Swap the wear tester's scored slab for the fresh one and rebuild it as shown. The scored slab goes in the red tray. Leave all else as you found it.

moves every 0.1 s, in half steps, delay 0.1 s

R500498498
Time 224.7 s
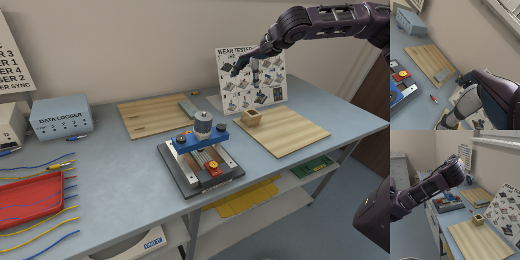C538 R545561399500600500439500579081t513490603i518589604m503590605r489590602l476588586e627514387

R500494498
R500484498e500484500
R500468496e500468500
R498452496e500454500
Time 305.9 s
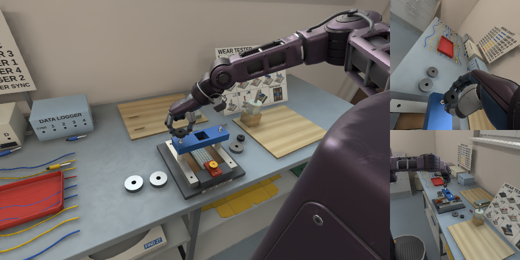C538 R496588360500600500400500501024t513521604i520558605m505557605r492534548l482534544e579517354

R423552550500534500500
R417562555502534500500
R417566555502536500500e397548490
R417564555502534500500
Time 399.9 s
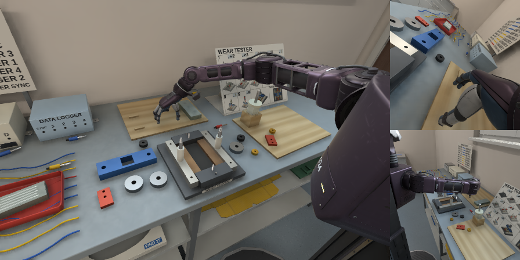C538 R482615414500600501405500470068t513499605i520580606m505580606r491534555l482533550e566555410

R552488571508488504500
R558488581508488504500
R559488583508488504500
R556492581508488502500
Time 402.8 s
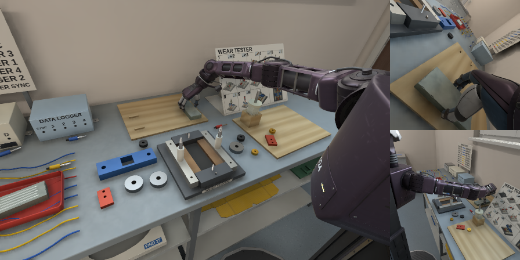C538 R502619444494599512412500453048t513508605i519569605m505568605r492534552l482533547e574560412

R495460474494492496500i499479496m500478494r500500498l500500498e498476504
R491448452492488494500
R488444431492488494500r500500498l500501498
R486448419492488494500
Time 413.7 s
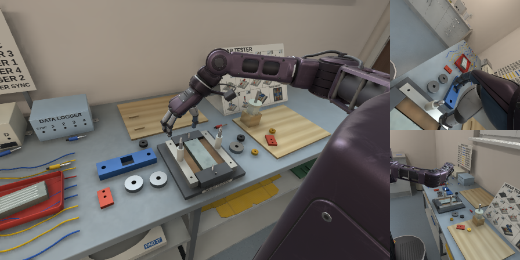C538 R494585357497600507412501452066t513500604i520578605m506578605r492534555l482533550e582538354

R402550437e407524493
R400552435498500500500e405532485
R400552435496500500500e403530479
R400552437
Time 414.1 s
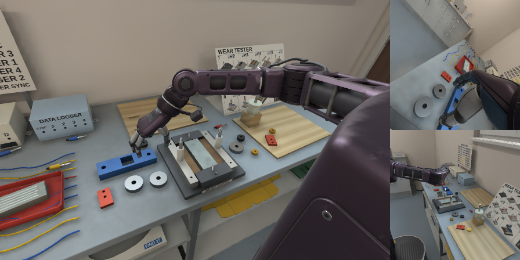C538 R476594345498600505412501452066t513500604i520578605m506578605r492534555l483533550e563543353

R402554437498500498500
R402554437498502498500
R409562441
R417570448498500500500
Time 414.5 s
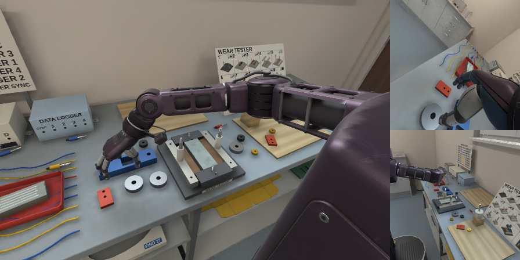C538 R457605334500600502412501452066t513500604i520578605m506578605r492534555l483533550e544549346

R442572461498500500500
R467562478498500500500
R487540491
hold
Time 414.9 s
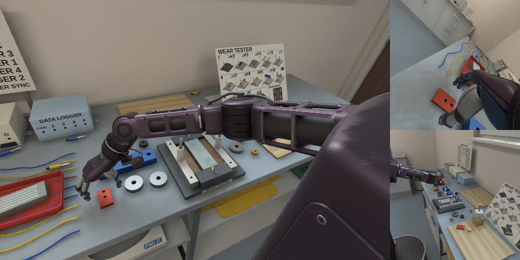C538 R447617327501600500412501452066t513500604i520578605m506578605r492534555l483533550e530557335

hold
hold
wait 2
R500518500500498500500t499507500i500495500m500495500
R500534500500496500500
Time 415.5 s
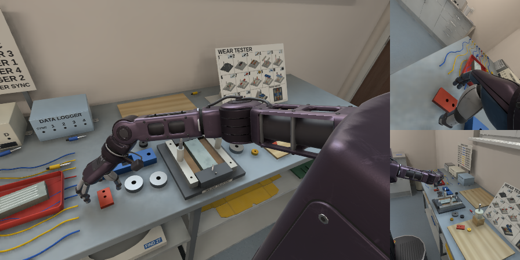C538 R447618327500600500412500452066t513500604i520578605m506578605r492534555l483533550e529558334

R500532498t500507500i500495500m500495500
Rt500506500i500495500m500495500
Rt500506500i500495500m500495500
Rt500505500i500495500m500495500
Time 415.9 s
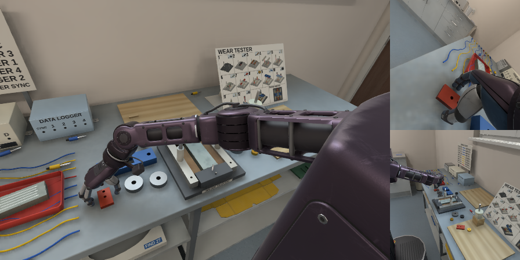C538 R446623327500600500413500451052t513508604i520572605m506572605r492534555l483533550e528560331

Rt500504500i500495500m500495500
Rt500504500i500495500m500495500
Ri500495500m500495500
Rt500504500i500495500m500496500
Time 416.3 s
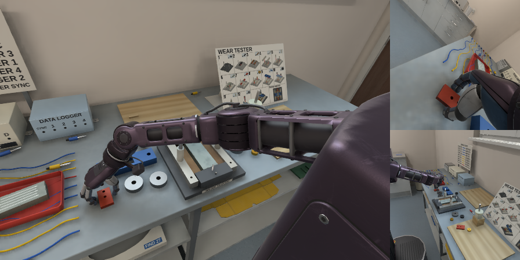C538 R447623327500600500413500451040t513514604i520566605m505566605r492534555l483533550e528560331

Ri500495500m500496500
Rt500503500i500495500m500496500
Rt500501500i500495500m500496500
Rt500503500i499498500m500499500
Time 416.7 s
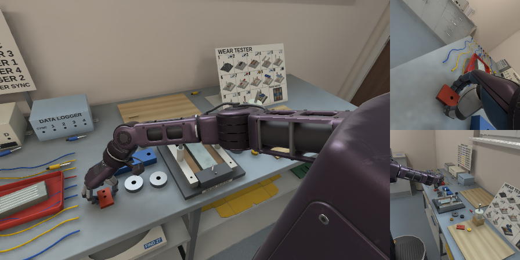C538 R446623327500600500413500451032t513516604i520561605m505561605r492534555l483533550e528560331

Rt501512498i499496499m500496499r500500499l500500499
Rt502520496i499492498m499493498r500500497l500500498
Rt502521495i499491498m499491497
Rt502521494i499488497m500489496l501500498
Rr500500498l501500498
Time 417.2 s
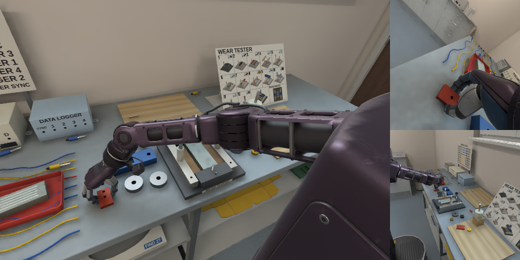C538 R447623327500600500413500451029t513519604i520560605m505560605r492534553l482533548e528560331

R500498498r500500498
R500492498r500500498l500500498
R509480510
R528466529t501521494m499489497r500500498l500500498e532478536
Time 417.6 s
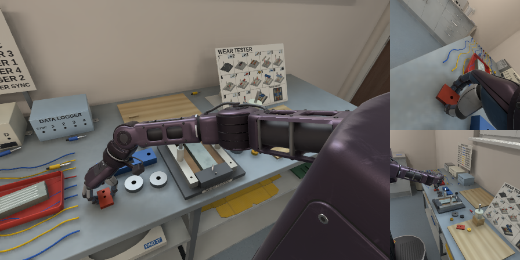C538 R447623327500600500413500451029t513519604i520560605m506560605r492534551l483533546e528560331

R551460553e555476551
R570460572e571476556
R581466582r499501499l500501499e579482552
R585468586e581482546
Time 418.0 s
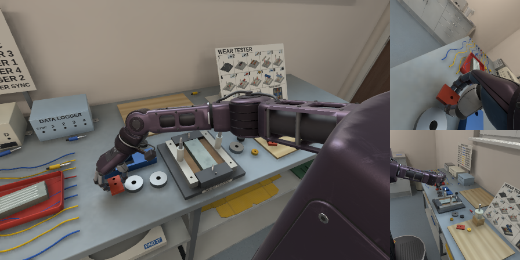C538 R455616336500600500413500451029t512519604i520560605m506560605r492534549l482533544e537556340

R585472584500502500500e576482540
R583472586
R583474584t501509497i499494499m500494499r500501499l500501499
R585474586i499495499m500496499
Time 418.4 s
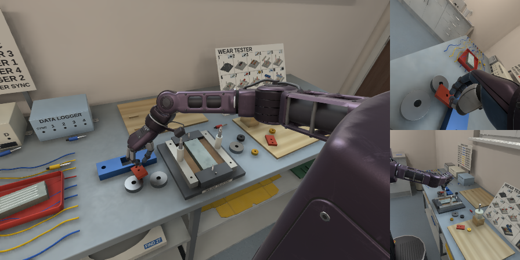C538 R471610353499600501413500452000t514537599i519549603m505550602r491534548l482534544e552553348

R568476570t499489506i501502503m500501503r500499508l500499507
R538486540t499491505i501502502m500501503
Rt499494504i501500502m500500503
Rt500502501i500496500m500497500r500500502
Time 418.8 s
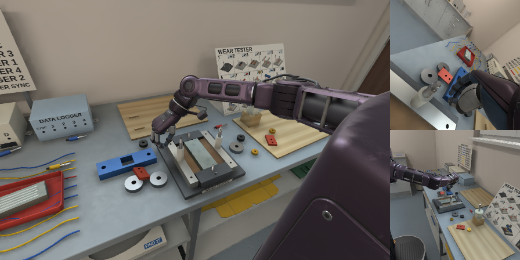C538 R484606367499600500412500452005t513532603i519549605m505549604r491534554l482533549e561551351

R498498498m500495500
R500498498t500497500i500501500m500504500
R493502488500508500500t500481500i500519500m500519500
R485506477500516500500t500469500i501528500m500527500
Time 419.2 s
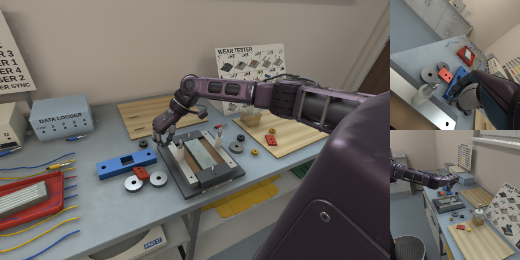C538 R484606367500600500413500452001t513532604i520546605m505546605r491534556l482533550e561551351

R474510461500526500500t500472500i500528500m500527500
R465512452500534500500m500517500
R461516446500540500500
R459516446500542500500
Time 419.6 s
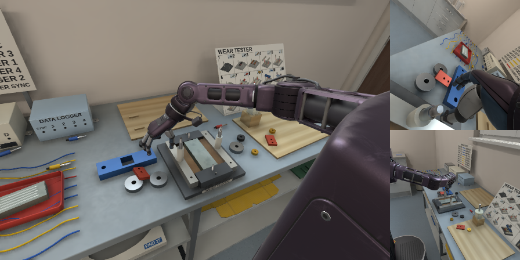C538 R480608361500600500406500465063t513502605i520577606m505577605r491534556l482533550e562552350

R455518440500542500500
R450520433500542500500
R450522433500540502500
R455522438500540502500
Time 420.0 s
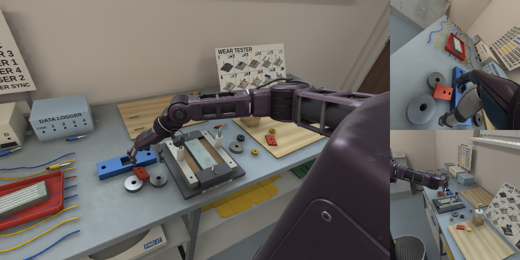C538 R471612350501600500400501492068t513499604i520579606m505579605r491534556l482533550e559553349

R465524454500542500500
R474522467500542500500
R485518481500534500500
R491512488500526502500e491518488
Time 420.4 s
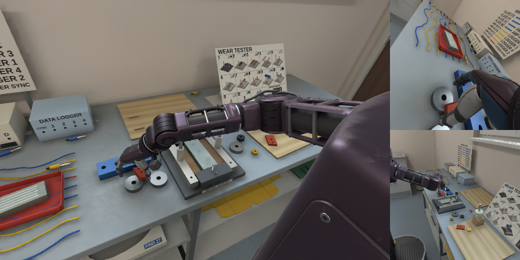C538 R464616341501600500402501519068t513499604i520579606m505579605r491534556l482533550e552559345

hold
R500502498500506500500
hold
hold
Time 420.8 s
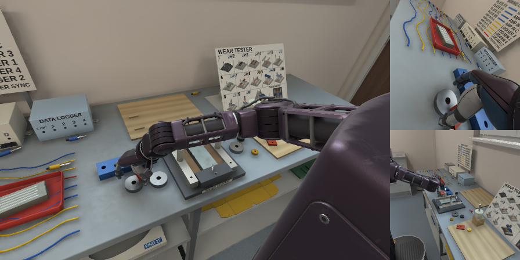C538 R463618340500600500405500530068t513499604i520579606m505579605r491534556l482533550e551562344

hold
R502518496t500505500i500496500m500495500
R502534496
R502532496t500505500i500496500m500495500
Rt500505500i500496500m500495500
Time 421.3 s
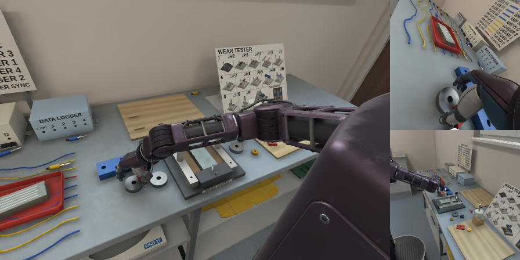C538 R464621340500600500405500531061t513503605i520576606m505576605r491534556l482533550e551563343

R500502498502500500500t500505500i500496500m500495500
Rt500505500i500496500m500495500
R500500498t500499500i500496500m500495500
Ri500496500m500495500
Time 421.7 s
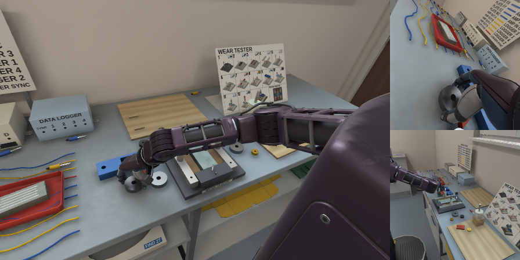C538 R464623340500600500405500531052t513507604i520571606m505571605r491534556l482533550e551564342

Ri500495500m500499500
Rt500505500i500499500m500498500
Rt500515499i500495499m500494498r500500498l501500498
Rt501524497i499491498m500490497
Rt501525496i499488498m500488497r500500497l501500498
R498498496t502526495i499487498m500487497l500500498
R491498490r500500498
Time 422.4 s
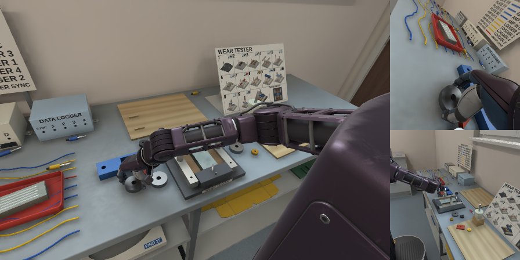C538 R464623340500600500405500531047t512508604i520568605m505567605r492534554l483533548e551564342

R483496481m500487497r500500498l500500498
R479496475t502525496r500500498
R477496473
R479498475i498487498r500500498l500501498
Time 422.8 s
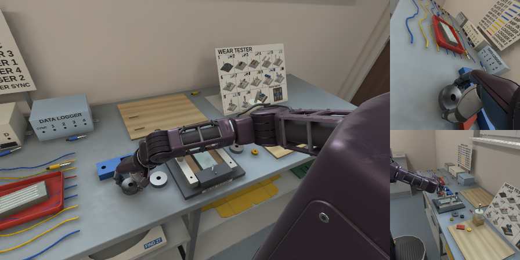C538 R461623337500600500405500530047t513508604i520568605m505567605r492533551l482533546e549565341

R479498475
R479498475
R481498475t503525495r500501498l500501498
R481500479
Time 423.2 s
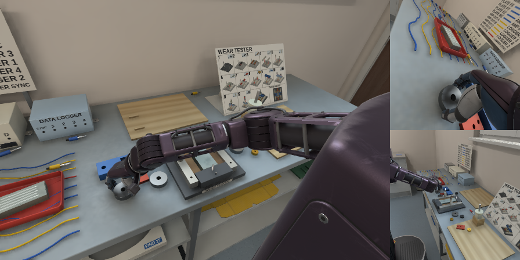C538 R457623333500600500405500530047t512508604i520568605m505567605r492533549l482534544e545566338

R485500483
R491500488
Rr500501499
hold
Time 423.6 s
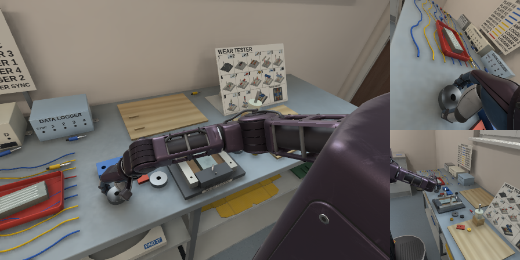C538 R454623330500600500405500531047t514508604i520568605m505567605r492534548l482535543e542567336

hold
Rt501518498i499491499m500491498r500501500
R500498498t500505500i500497500m500497500r500500501
Rt500499500i500501500m500501500r500499500
R500498498t500497500i500503500m500503500r500499500
R500496498t500495500i500505500m500505500
R500492498t500492500i500510500m500511500r500500502l500499501
R500480498t499495500i500508500m500508500r500499505l500498505
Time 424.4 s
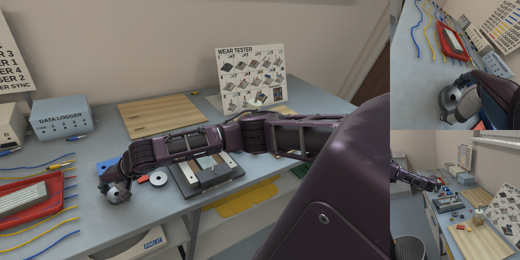C538 R454623329500600500405500531054t513504604i520571605m505570605r492534547l482535543e542567336

R500470498500498500500t499498500i500504500r500499504l500499503
R502470502500486500500l500500502e503474518
R504476506500474500500t500501500r500500502l501500501e507466524
R511484515500464500500
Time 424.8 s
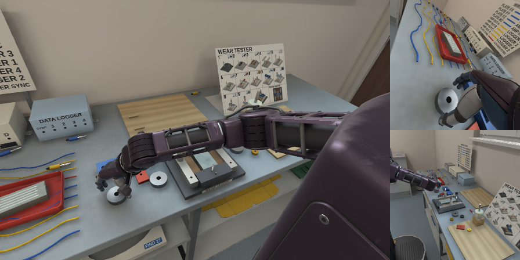C538 R454618329500600500404500528066t513500604i520578605m505578605r492533551l481533546e542564338

R515486521500462500500r500500502l500500501
R524490533500460500500r500500502l500500501
R528490543500460500500l500500501
R533496552500460500500r500500502l500500503
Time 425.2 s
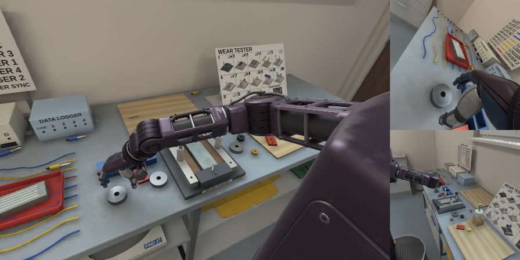C538 R457616334500600501400500503065t513500604i520578605m505578605r492533554l482533548e545558343

R535498552500460500500l500500501
R533502548500460500500l500500501
R528506541500460500500
R520512529500460498500
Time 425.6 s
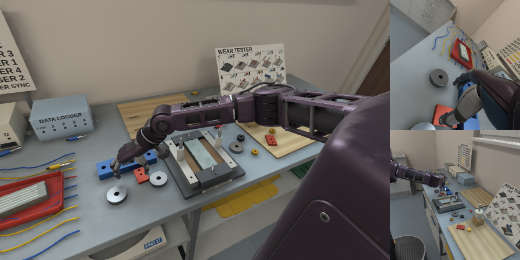C538 R464615344500600501403500478065t513500604i520578605m505578605r492533556l482533549e550554347

R513514519500460500500
R507512510500468500500
R504510504500478500500
R502504498500488500500
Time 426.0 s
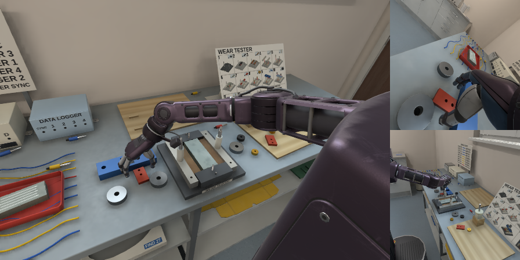C538 R467618349500600500411500454065t513500604i520578605m505578605r492533556l482533550e548557345

hold
R500500498
hold
hold
R498518498t500505500i500494500m500495500
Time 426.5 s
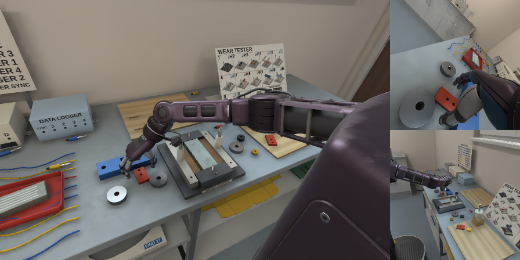C538 R467618349500600500414500450065t513500604i520578605m505578605r492533556l482533550e547557344

R496532496
R496530496t500505500i500494500m500495500
Rt500505500i500495500m500495500
Rt500505500i500494500m500495500
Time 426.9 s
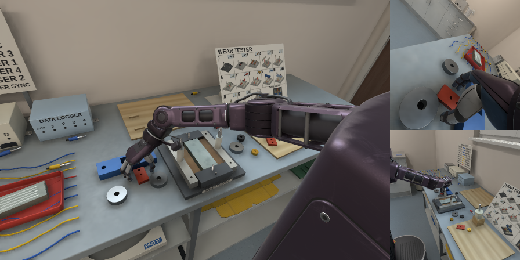C538 R467623349500600499414500450056t513505604i520572605m505573605r492533556l482533550e545560342

R502500498t500505500i500495500m500495500
Rt500505500i500495500m500495500
Rt500505500i500495500m500495500
Ri500495500m500495500
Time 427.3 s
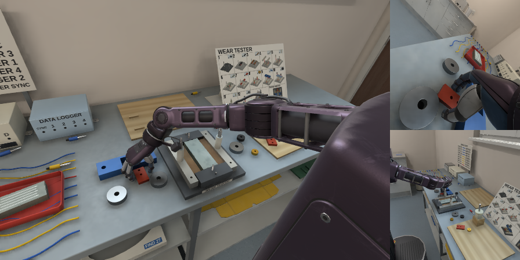C538 R467623349500600500414500450045t513510604i520566605m505567605r492533556l482533550e545560342

Rt500504500i500495500m500495500
Rt500504500i500495500m500495500
Rt500505500i500495500m500495500
Rt500505500i500495500m500495500
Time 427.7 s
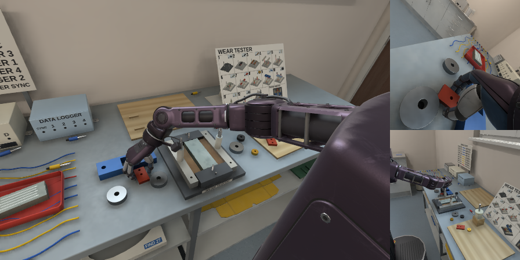C538 R467623349500600500414500450035t513513604i520560605m505561605r492533556l482533550e545560342

Rt500502500i499500500m500495500
Rt500505499i499498499m500499499
Rt501513498i499494498m500496498r500500498l501500499
Rt501521495i499490497m500492497l501500498
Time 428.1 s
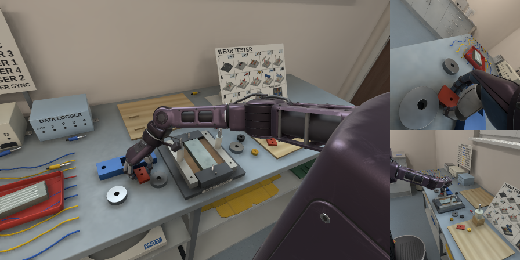C538 R467623349500600500414500450031t513514604i519558605m505558605r492533556l482533550e545560342

Rt502522495i499490498m500491497r500500497
Rt502522495i499489498m499490497l500500498
R498498498i499489497r500500498l500500498
R498494498r500500498
R500474500r500500498l500500498
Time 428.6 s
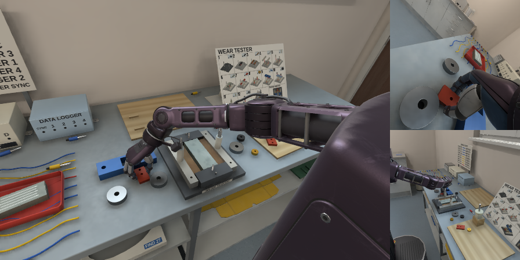C538 R467623349500600500414500450029t513516604i520557605m505557605r492533552l482533547e545560342

R504446502
R513424511r500500498l500501498e526454531
R525414525
R542422544500502500500
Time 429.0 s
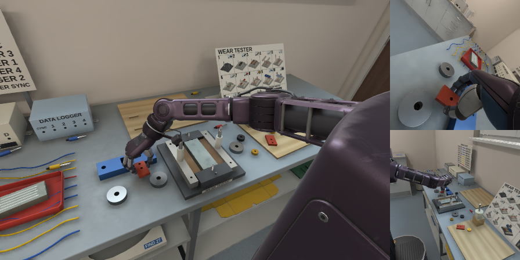C538 R468615350500600500414500450029t513516604i520557605m505557605r492533550l482534545e548555345

R559440561t501522494r500501499l500501499
R570464570500502498500
R574480576500502500500
R576488578r499501499
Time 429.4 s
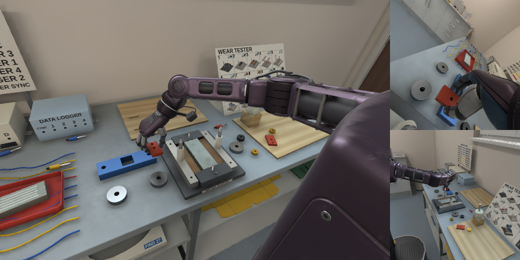C538 R478603360500600500413500451029t512516604i520557605m505557605r492534549l482535543e557549351

R576494578500502500500e537490510
R574496576
R574500576500502498500
R563508563
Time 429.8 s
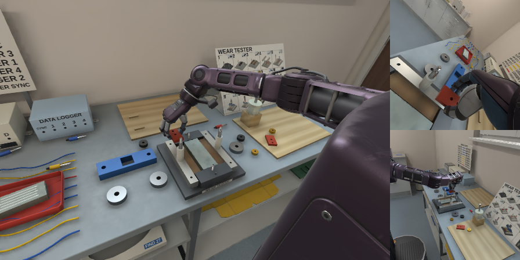C538 R493601376499600500412499452029t512516604i520557605m505558605r491535548l482535543e565547352

R544520544
R523522523
hold
R502502500502502500500
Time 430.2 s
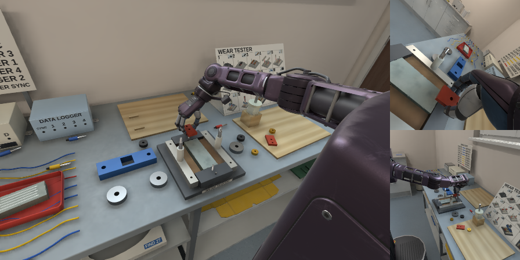C538 R502605385500600499412499452029t512516604i520557605m505558605r491535548l482535543e566548352

hold
hold
R498500498
R496502496500502500500
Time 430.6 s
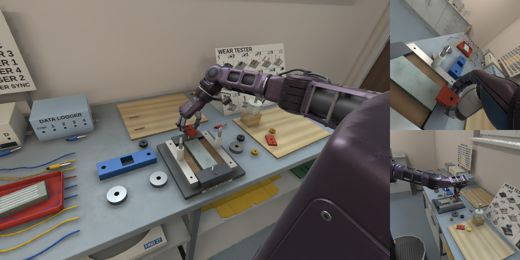C538 R503605386500600500412500453029t512516604i520557605m505558605r491535548l482535543e566548352

R496502494498502502500
R498504494498502502500
R500508496
R500510498
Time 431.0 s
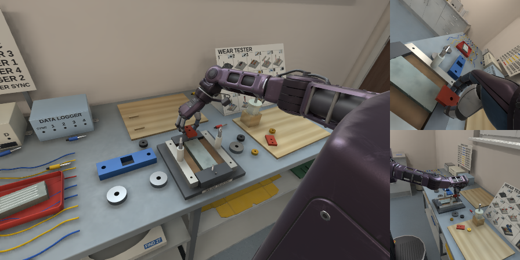C538 R502606385499600499411499454029t512516604i520557605m505558605r491535548l482535543e566549352

R498510498
R498510498
R498512498
R500512498
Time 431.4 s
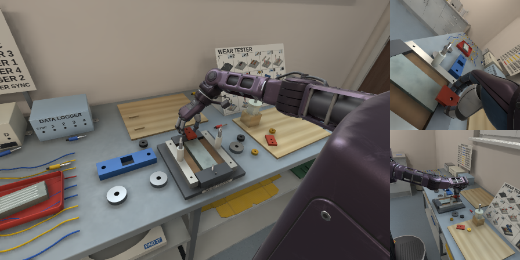C538 R502608386499600499411498454029t512516604i520557605m505558605r491535548l482535543e565550351

R500512496
R500512496
R500512498
R500510498
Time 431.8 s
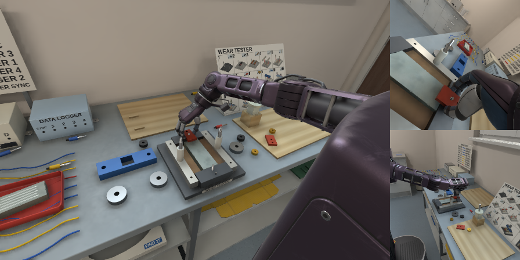C538 R502611385499600499411498454029t512516604i520557605m505558605r491535548l482535543e564552351

hold
hold
R498498498t501519496i499490498r500501499
Rt501509499i500496499m500496499
